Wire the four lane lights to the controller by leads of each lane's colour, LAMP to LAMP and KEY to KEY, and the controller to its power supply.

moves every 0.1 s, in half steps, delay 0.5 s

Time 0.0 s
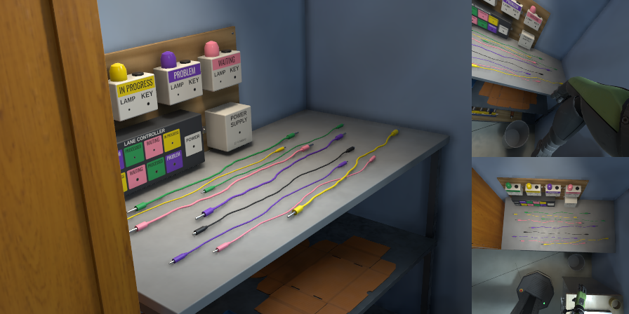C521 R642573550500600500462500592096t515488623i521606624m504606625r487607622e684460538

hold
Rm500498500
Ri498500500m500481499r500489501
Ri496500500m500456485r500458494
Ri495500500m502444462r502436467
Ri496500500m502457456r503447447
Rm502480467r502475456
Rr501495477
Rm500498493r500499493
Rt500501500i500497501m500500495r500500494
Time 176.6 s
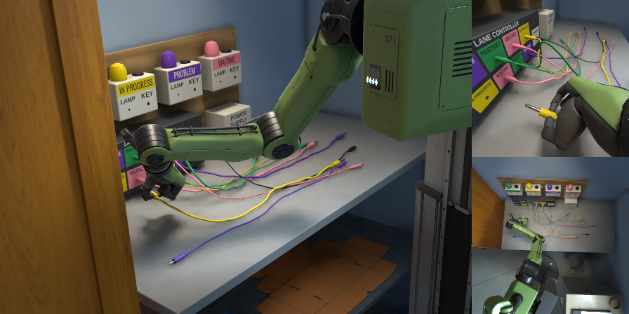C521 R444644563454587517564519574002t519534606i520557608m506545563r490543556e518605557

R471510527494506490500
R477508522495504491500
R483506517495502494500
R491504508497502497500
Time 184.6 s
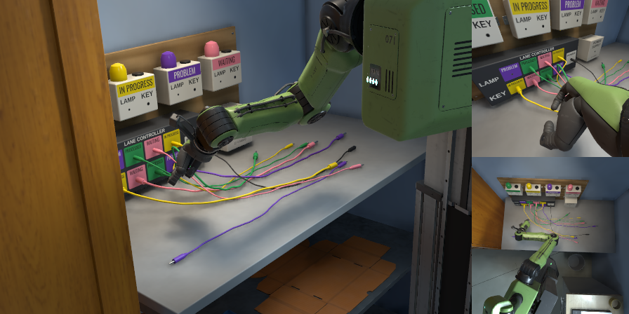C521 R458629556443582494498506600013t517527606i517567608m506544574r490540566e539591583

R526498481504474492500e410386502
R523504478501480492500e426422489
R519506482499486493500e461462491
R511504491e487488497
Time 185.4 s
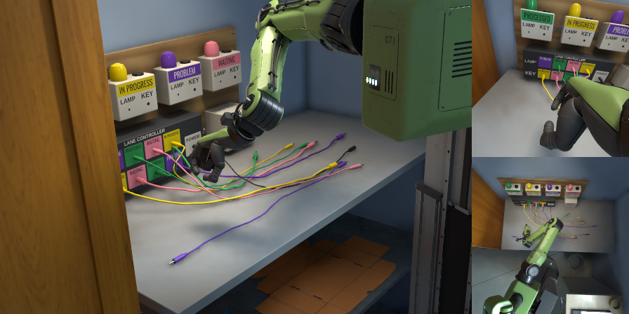C521 R474625547462590479443495582013t517527606i517567608m506544574r490540566e522548598

B500500505
B500500519
Re515512506 B500500538
R497500497e522518508 B500500553
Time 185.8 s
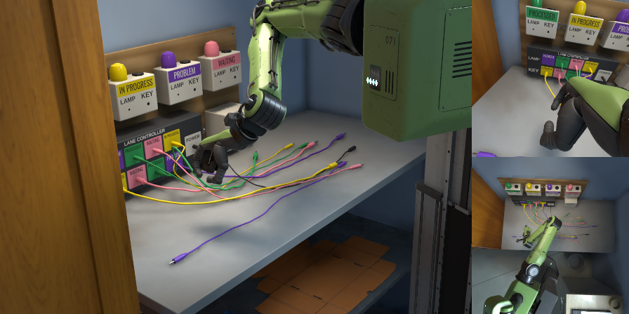C521 R476626545465591477439497579013t517527606i517567608m506544574r490540566e520546597

R498500494502498499500e529524510 B500500558
B500500552
R501498502500500500500 B500500538
B500500519
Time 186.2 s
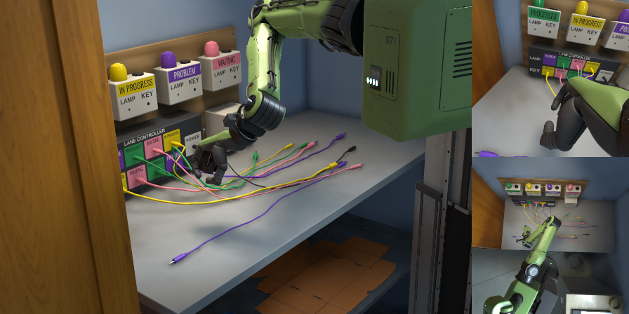C521 R476626545465591477439497579013t517527606i517567608m506544574r490540566e518546596

hold
R501500502e482484491
hold
hold
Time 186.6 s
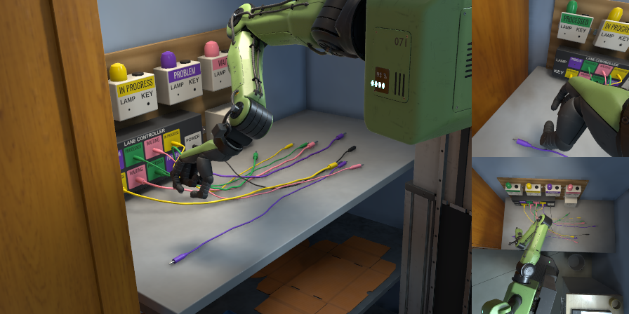C521 R467626525470591472426496567013t517527606i517567608m506544574r490540566e505549586

hold
hold
hold
R500506500e500506500
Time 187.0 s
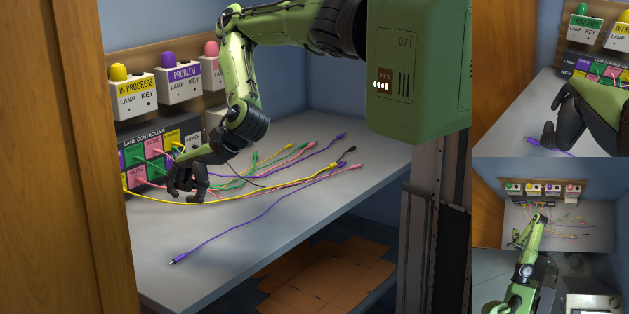C521 R466626521471591471424496565013t517527606i517567608m506544574r490540566e500547582

R500520500e500520500
R500536500e504538502
R502548499e522562510
R502556499e548592523
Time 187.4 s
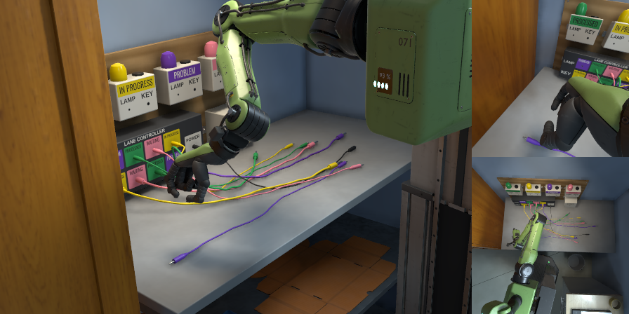C521 R466626521471591471424496565013t517527606i517567608m506544574r490540566e499546581

R502554499e533578514
R502550499e515560506
R500544497e493538498
R499546498e500544500
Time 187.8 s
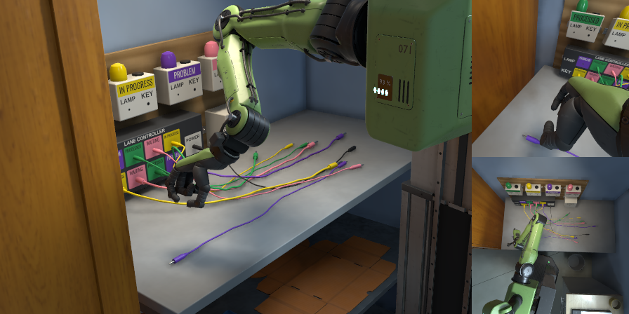C521 R466630521471591471424497565013t517527606i517567608m506544574r490540566e499550581

R499544498e488532495
R502534499e452498477
R502518499e456486479
hold
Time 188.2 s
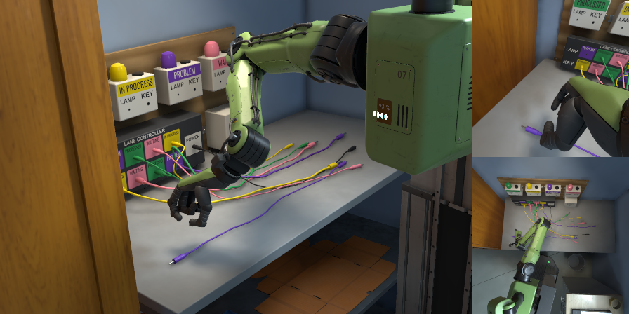C521 R466641521472591471424497565013t517527606i517567608m506544574r490540566e506566584

hold
hold
hold
R500500500500502500500
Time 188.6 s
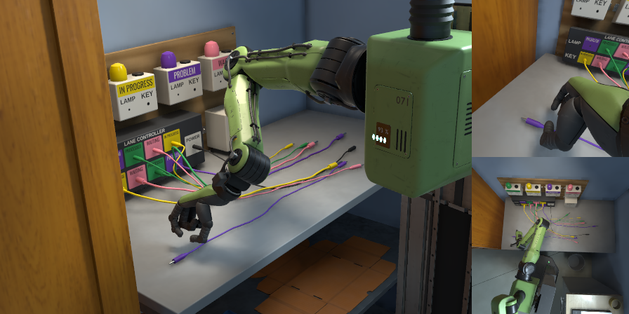C521 R466649521471591471424497565013t517527606i517567608m506544574r490540566e501571582

R503500503
R503500503e514512507
Re514512507
hold
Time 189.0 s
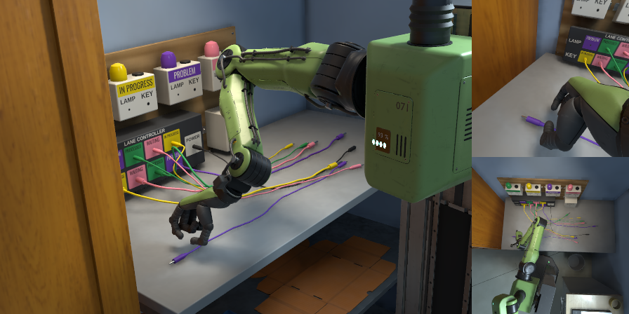C521 R466651521471591471424496565013t517527606i517567608m506544574r490540566e499571581

hold
hold
hold
R496498498500502503500t500502499i500498499
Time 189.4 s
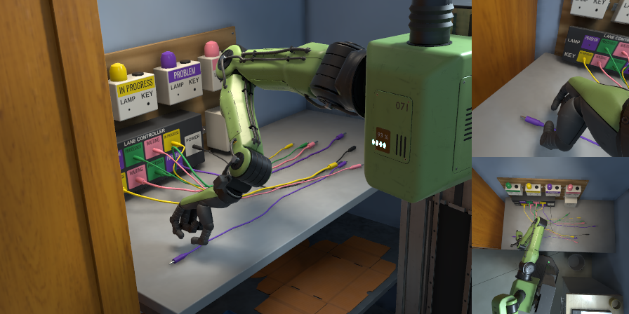C521 R466651521471591471424496565013t517527606i517567608m506544574r490540566e500572582

R492496496t501506498i501494498m500500498r500501498
R489496493498504504500t500503499i500497499m499500500r500501500
R490496488t501506498i501495498m500500498r500501498
R490498482497502503500t500498501i500502501m500500501r500500501
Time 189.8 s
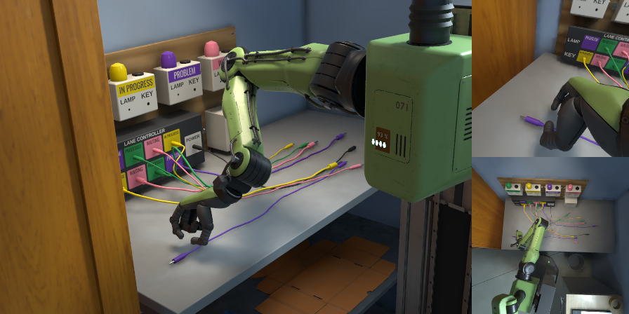C521 R466651522471591471424496565013t517527606i517567608m506544574r490540566e501573582

R489500481
R490504479496500501500m500500502
R493510480496500498500
R497520487497500497500
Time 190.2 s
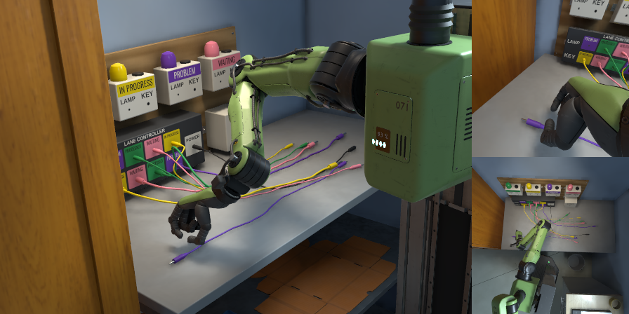C521 R465650521469591471426496567007t518531605i518563607m506544573r490541565e508580585

R499526496499500496500
R500524500502500496500
R500516500502500496500
R500512500503500497500
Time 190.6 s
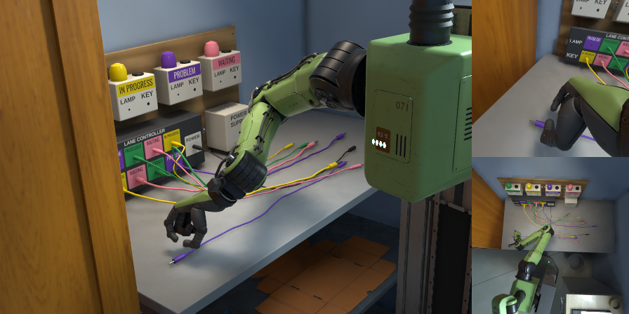C521 R463651517468590469426497567009t518530606i518565608m506543574r490541566e518596584

R500510500503500497500
R500508500503500497500
R500506500
R500504500502500499500
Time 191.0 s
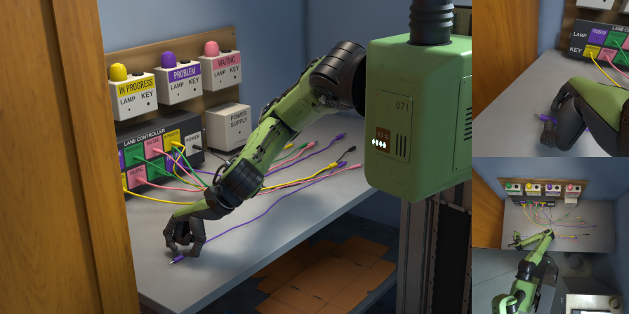C521 R463655515472591469426500567010t518529606i518565608m506543574r490541566e524605581

R500504500503500497500
hold
hold
hold
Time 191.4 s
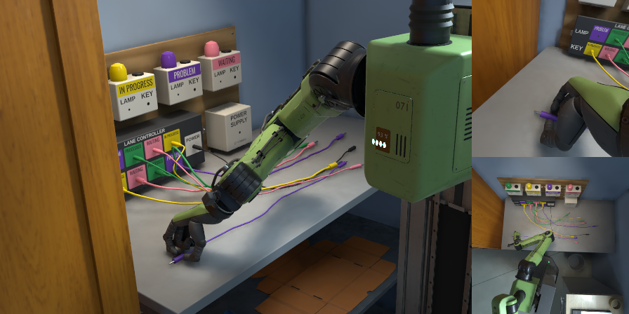C521 R463658515474592471426500567010t518529606i518565608m506543574r490541566e526609580

hold
R500504500t500503501i500496500
R500506500t500504500i500495500
Rt500504501
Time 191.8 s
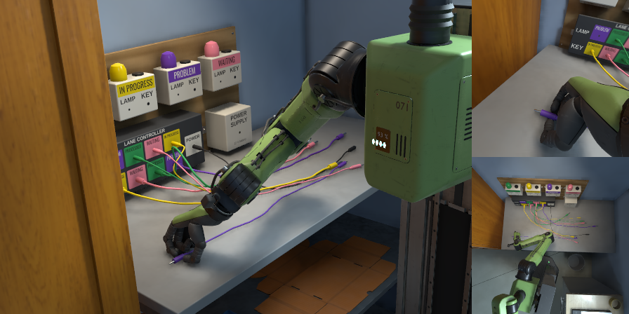C521 R463658515475593472426500567009t518529606i518565608m506543574r490541566e527611578

Ri500496501
R496506501500500500500t499502501i500496501
Ri500496501
Rt499502500i500496500
Rt500503500i500500501
Rt500501499i500498499m500500499
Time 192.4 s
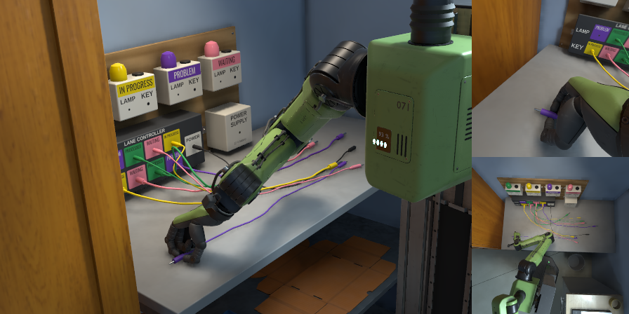C521 R463658515475593472426500567005t518532606i518561607m506543574r490541566e527611578

R497506503t500504498i501496498m500500497r500500497
R500502506t500506497i501494497
R502498509m500500497
R505498509t500507498i501494498m500500497r500500497
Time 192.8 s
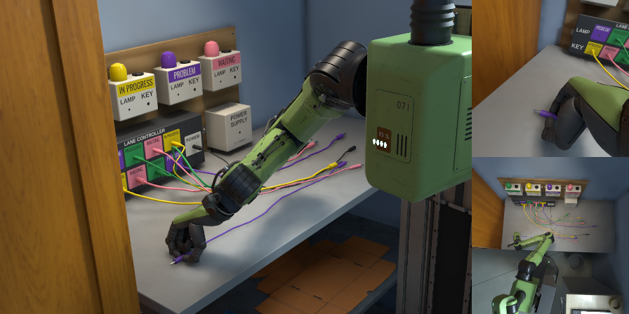C521 R463658515475593472426500567001t518534606i518557607m506543574r490541566e527611578

R505498506500500500500t500504499i501496499m500500497
R505498506t500502500i500498500m500500497r500500497
R505498506t500502499i500497499m500500497r500501497
R505498506500500500500m500500497
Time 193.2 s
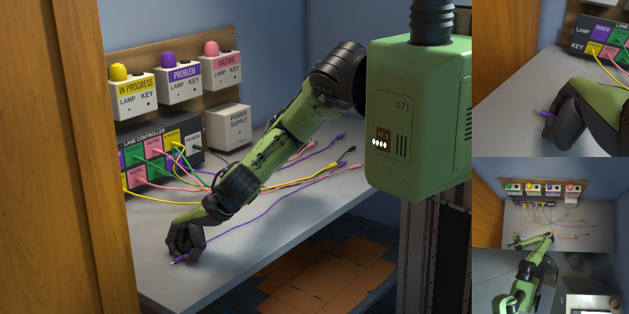C521 R463659515475593472426500567000t518535605i519556606m506543572r490541564e527611579

R505498506r500501498
R507498505
R507498505
R507498505
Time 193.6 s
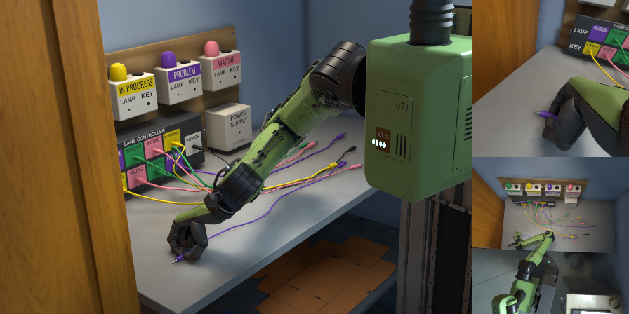C521 R464658517474593472426500567000t518535606i519556608m506544569r490541561e526607581

R507498505
R505488503501500502500
R501478502503500503500
R494472502507506505500
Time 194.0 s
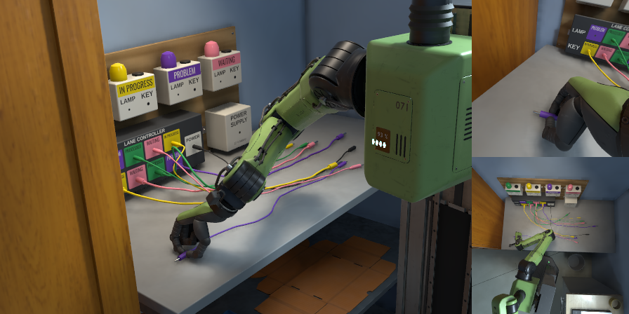C521 R465658518474593472426500567000t518535606i519556608m506544566r490542558e525603583

R490472503513510503500
R490472501516512500500
R493474498513512497500
R499478496510510494500
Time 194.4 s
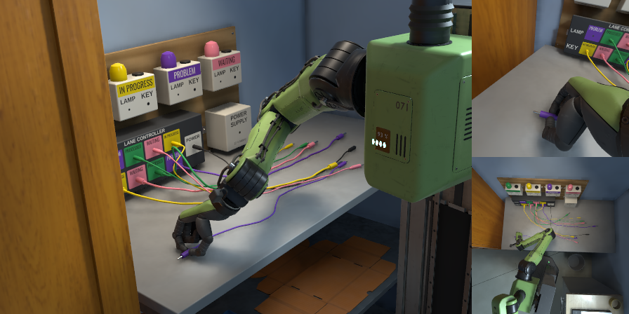C521 R467657519474593472426499567000t518535606i519556608m506543566r490542558e523599584

R502484496508508494500
R502490496505504496500t501504499i501496498m500501500
hold
R500500500
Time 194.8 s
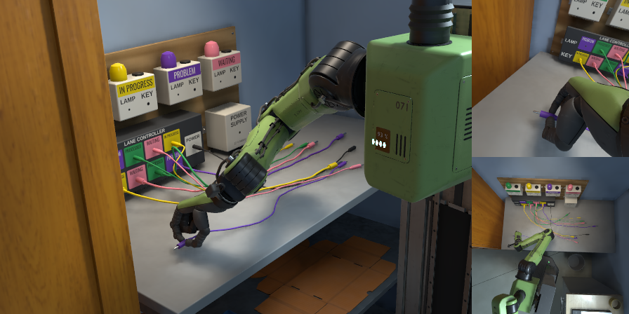C521 R465652520471594480429494570000t518535606i519556608m506543566r490542558e523605581

hold
hold
hold
R500496500
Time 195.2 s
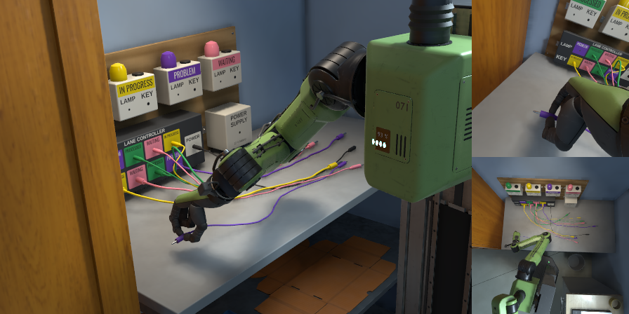C521 R465648520474596488434491575000t518535606i519556608m506544566r490542558e523615574

R500488500e499490498
R500474500e500476500
R500462500e500462500
R500450500e497456500
R500444500e496454498
R500448500e497454500
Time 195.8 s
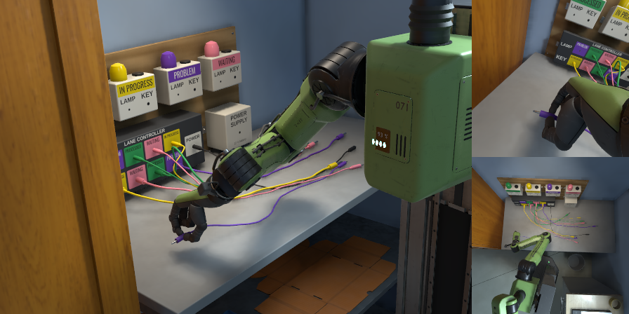C521 R465648520474596488434491574000t518535606i519556608m506544566r490542558e523615574

R500452503e498454501
R500452503e498454501
R501454502e500454500
R500452500e500456500
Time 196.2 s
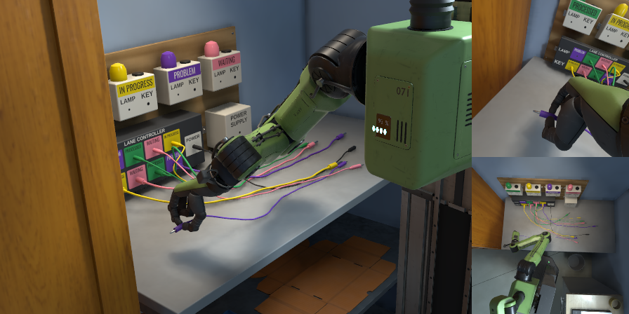C521 R465640520474596489434491575000t518535606i519556608m506544566r490542558e523608574

R500454500e500456500
R498452501e499454498
R498454501e500454500
R500454500e500454500
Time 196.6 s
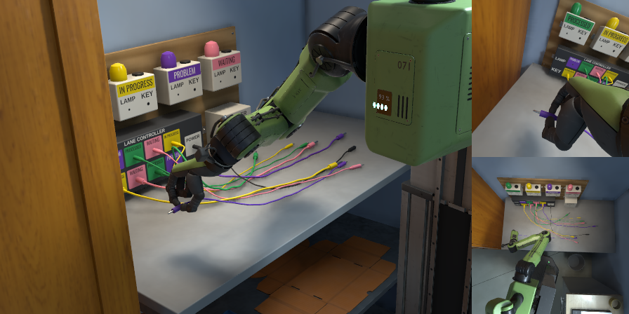C521 R465629520473596489434490575000t518535606i519556608m506544566r490542558e522598574

R501460502e503454500
R501470502e504460502
R500484500e503478500
hold
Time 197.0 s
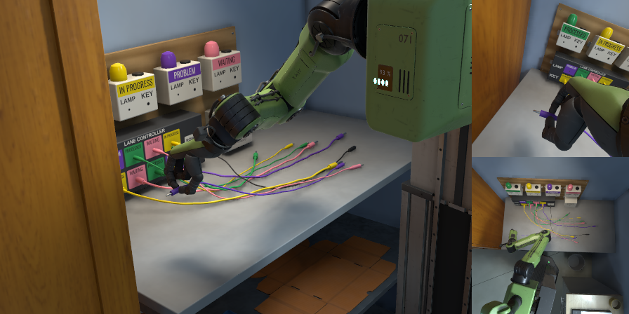C521 R465619520473596489434490575000t518535606i519556608m506544566r490542558e523588574

hold
hold
hold
R498500504500502500500
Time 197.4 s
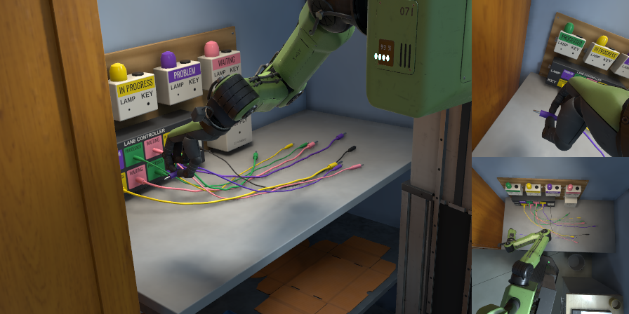C521 R465611520474596488434491575000t518535606i519556608m506544566r490542558e523578574

R488506520501516502500
R474516540501530504500
R463522555501542507500
R454524567502550509500
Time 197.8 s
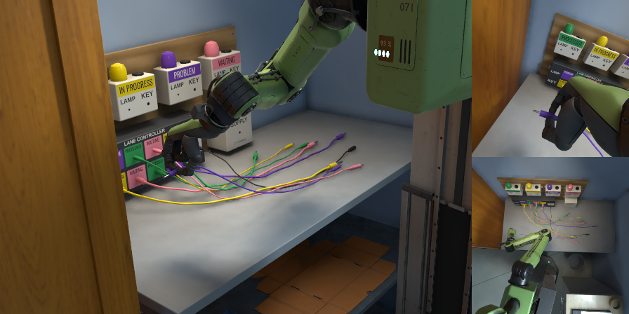C521 R465610520474596488434491574000t518535606i519556608m506544566r490542558e523577574

R449526576503556513500
R447530583503560513500t501504498
R443530587504562515500t501505498i500495498m500500499r500501499
R440530590503564516500t501506497i501495497m500500498
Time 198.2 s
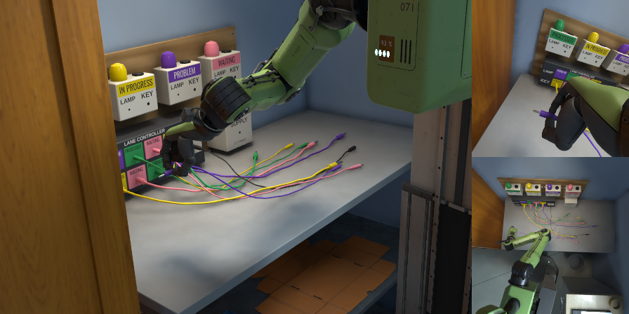C521 R461613525470595493446489583000t518535606i519556608m506544566r490542558e522577574

R440530590503562513500i501494497
R444528586503560510500t501507496i501493496m500501498r500500499
R449524579501558504500t501508496
R454522570500554500500
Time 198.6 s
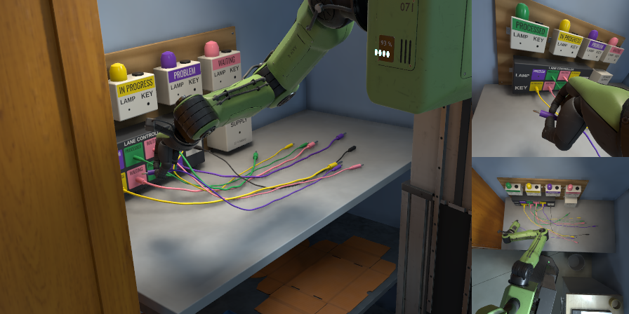C521 R450619542463592509485485598000t518535606i519556608m506544566r490542558e518578571

R461518559497548497500i502492496
R467514551495540497500
R474512543493532498500
R478512536493526501500
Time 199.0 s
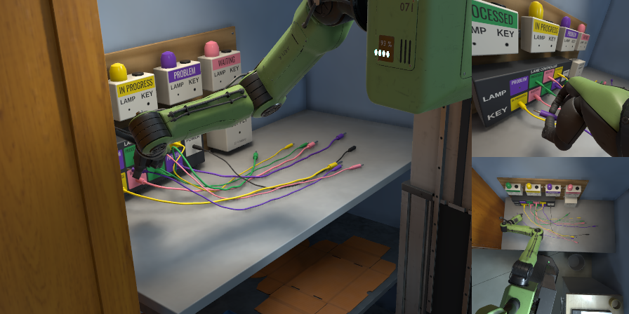C521 R437625561463589528531483594000t519536606i519555608m506545563r490543557e511581563

R485510528494520502500
R490506519496514501500
R495502509497508500500t501507497i500493496
Rt500504498i499495497r500501499
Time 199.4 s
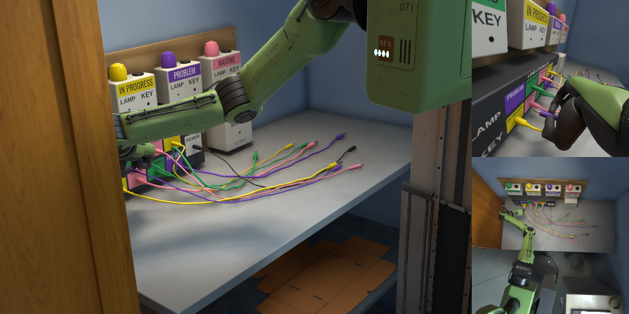C521 R430629574476590535560485579000t519536606i520555608m506545563r490543556e498581552

Rt500503499i499496498m500499501r500500501
hold
Rm500499502
hold
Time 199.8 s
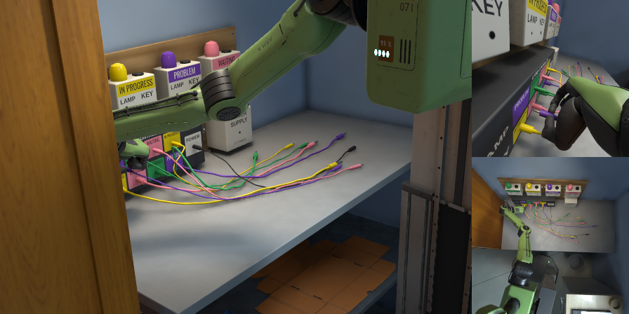C521 R427632579481592534570488570000t519536606i520555608m506545563r490543556e491577547

hold
R501498502
hold
hold
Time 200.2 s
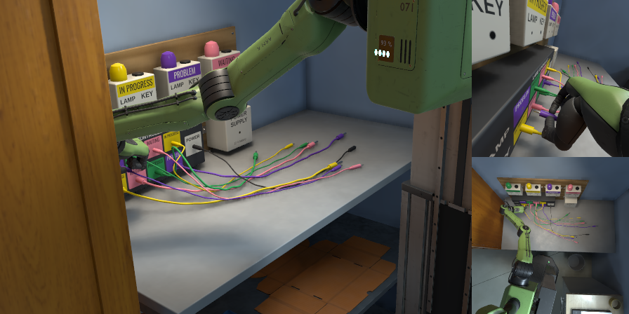C521 R427632579481592534571489570000t518535606i519555608m506545564r490543557e490577546

hold
R494500502498500501500
R491502505497500500500
R491502508494502500500
R492502506494502500500
R491500505494500500500
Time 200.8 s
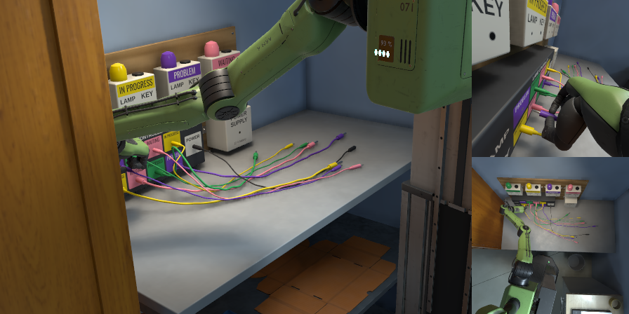C521 R427631580481592534571488570000t518535607i519555608m506544565r490543557e490577546

R494502505496500498500
R494500505497500500500
R494500505498500501500
R494500505498500501500
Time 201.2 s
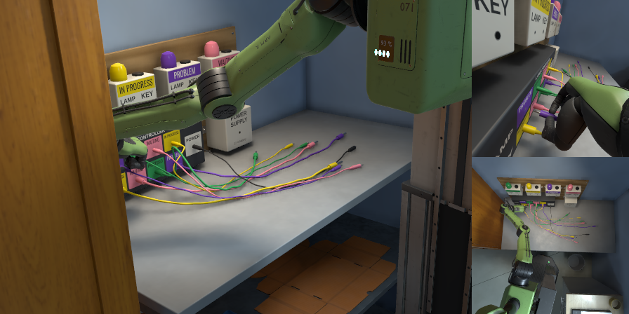C521 R426632581481593533571490570000t518535607i519555608m506544565r490543557e488576545

R495500504498500501500
R497498503
R497496503
hold
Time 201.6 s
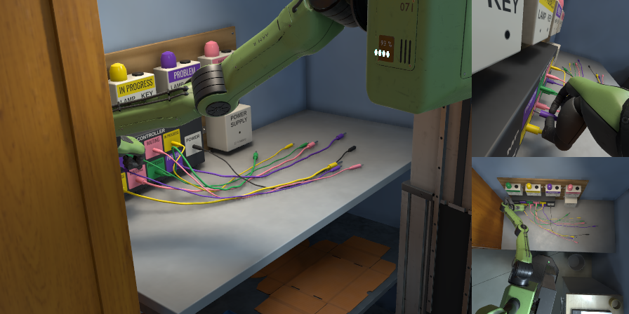C521 R424632582482594530571491570000t518535607i519555608m506544565r490543557e486574544

Rt501504498r500500501
Rt501505498i501495497r500499500
Rt501506497m500501499r500500499
Rt502509496i502492495r500500499
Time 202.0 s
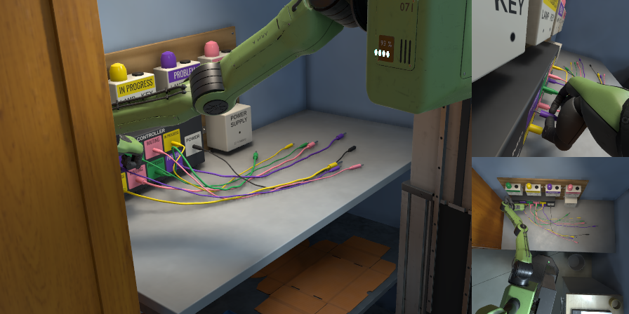C521 R423632582481594529571493570000t518535607i519555608m506544565r490543557e485573544

Rt502516491i503486490m500500501r500500501
Rt504523485i505479484m500500501r500500501
R495500504498500501500t504524484i505478482m500500499r500501500
R495500507r500501499
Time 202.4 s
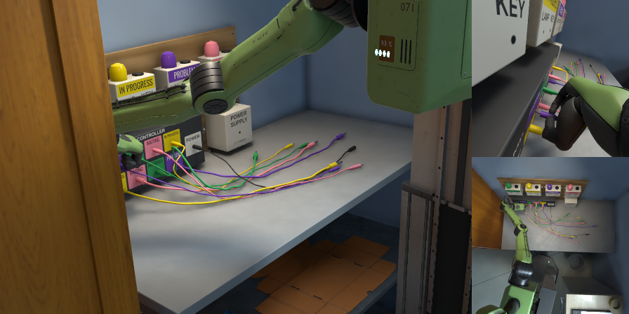C521 R423632583481594529571493570000t518535606i519555608m506544565r490542558e485573544

R492498509497500503500
R491498511r500500499
Ri506477482
R492500509
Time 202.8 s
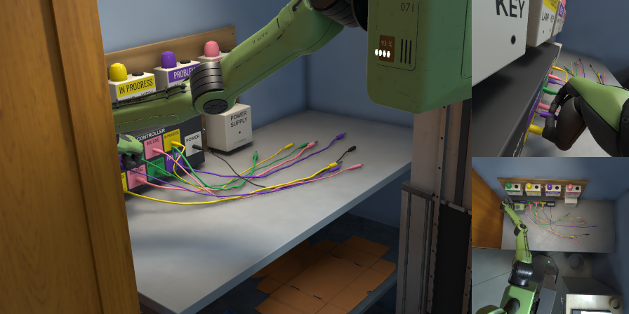C521 R423632583481594529571493570000t518536606i519556608m506545565r490542558e485573544

hold
hold
hold
hold
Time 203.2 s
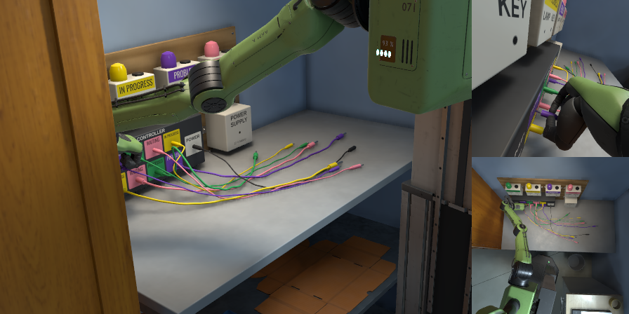C521 R422632583481594527571494570000t517537606i519556608m506545563r490543557e484572543

hold
R498498504500498500500
R494498508498496501500
R491498511498494501500
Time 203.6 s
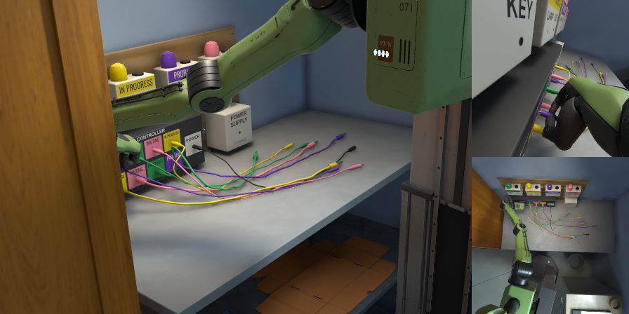C521 R421632584480594527571495570000t518536606i519555608m506545563r490543556e484571543

R491498511498494501500
R489498512
R487498513498498504500
R487498513
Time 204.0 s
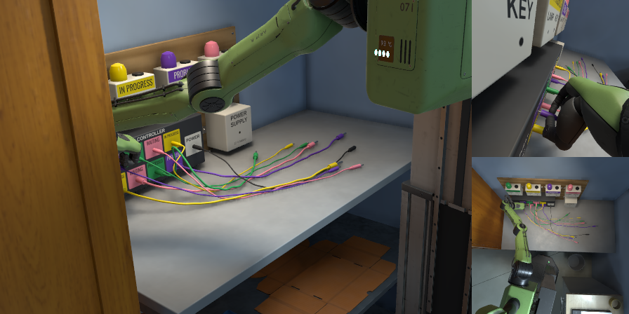C521 R421632584480594527571495571000t518536606i519555608m506545563r490543556e484571543

R487498513497500503500
R487498513497500503500
Rt504523483
hold
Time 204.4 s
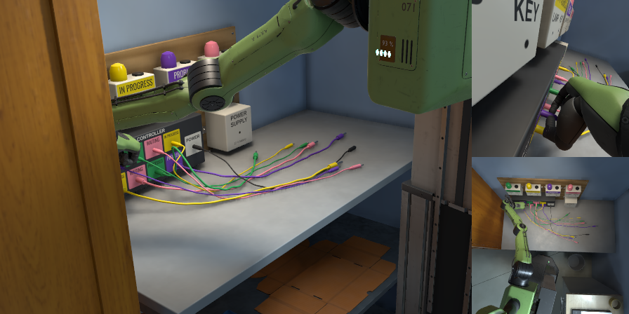C521 R420632585479594525568496573000t517537606i519555608m506545563r490543556e484571544

hold
R494500505502500499500t504518488i504482487
R500500500t502506497i502493497
R500500500502500499500t500499500i500501500
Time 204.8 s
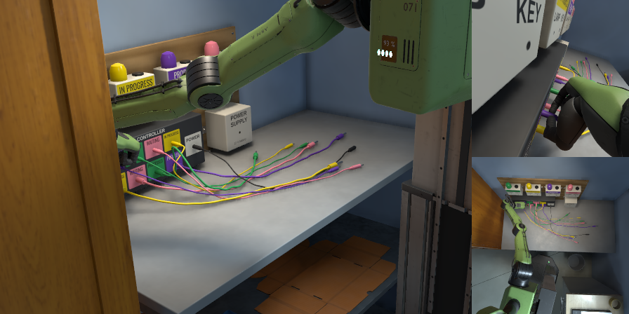C521 R420632585478595524568497573000t516537606i519555608m506545563r490543556e482570543

R500498500502498499500t500498500i500502500
R506488495503500497500t500496501i499503500
R513478487505502493500t500496500i499504500
R520470478508502494500t500491500i498510499m500499505r500498504
